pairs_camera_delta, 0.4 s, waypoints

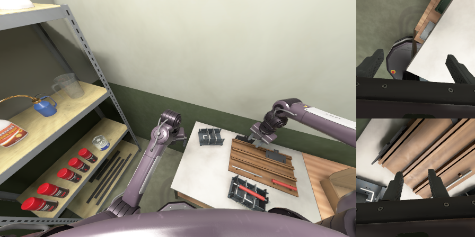R 450 139 704, 1 65 76, 49 66 -57, 43. L -28 139 634, 0 66 75, 100 -5 4, 110. Base. Camera 1453, 0 -65 -76

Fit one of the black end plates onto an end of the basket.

R: position x=+80 y=+10 z=-9 rotation rx=+0.0 ry=+16.9 rz=+19.8 | L: position x=+0 y=+0 z=+0 | base forward=+0 left=+0 turn_left=+0.0
